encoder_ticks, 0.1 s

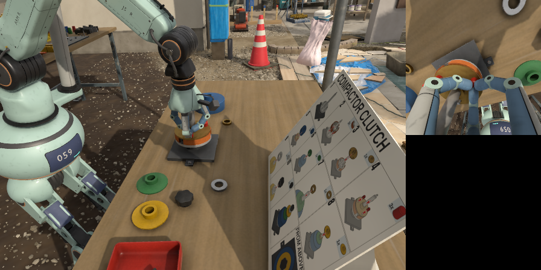R joints -6 29 92 6 50 133, 507 77 83, -2 9 -100, -66 -75 -6, 5, tips 0 -11 132, 9 5 131, -9 6 131. Torso joints 216. Base. Camera 837 -500 480, -38 76 -52, 91 42 -6
1982,2372,3093,2112,2621,3563,5,0,-11,132,9,5,131,-9,6,131,216,0,0,2048

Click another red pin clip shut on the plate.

1982,2384,3093,2113,2612,3562,8,0,-12,132,11,6,132,-10,6,132,215,0,0,2048
